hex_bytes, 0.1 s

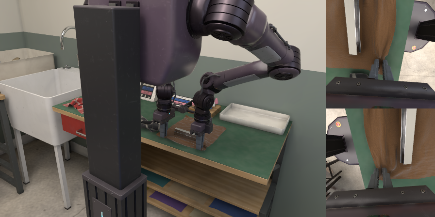R 168 571 978, 0 100 0, 55 0 83, 9. L 15 571 1079, 0 100 0, -56 0 -83, 10. Base. Camera 1404, 1 38 92, 100 -2 0

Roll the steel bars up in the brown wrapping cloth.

7FC80E8017FF80280CF197FF7F08017FF8017F5F0D800800800
